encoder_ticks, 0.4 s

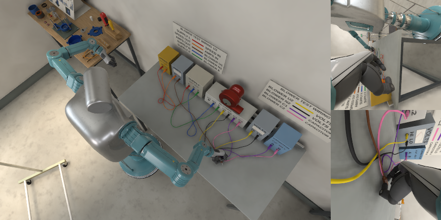R joints 21 85 -58 100 12 -62 67, 333 -647 2, -27 -59 -76, 91 -42 0, 0, tips 19 38 105, 18 62 107, 7 43 68. L joints 47 95 -63 96 149 -64 -152, 380 424 140, 58 -27 -77, 42 91 0, 13, tips 17 -27 107, 17 -67 108, 6 -44 74. Torso joints 352. Base. Camera 22 -631 1358, 23 35 -91, 68 -72 -11
2287,3016,1385,3182,2189,1337,2815,0,19,38,105,18,62,107,7,43,68,2583,3132,1329,3139,3743,1319,317,13,17,-27,107,17,-67,108,6,-44,74,352,0,0,2048

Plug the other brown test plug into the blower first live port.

2287,3030,1386,3197,2200,1334,2811,0,20,52,97,21,46,99,7,43,65,2583,3132,1329,3139,3743,1319,317,13,17,-27,107,17,-66,108,6,-44,74,352,0,0,2048
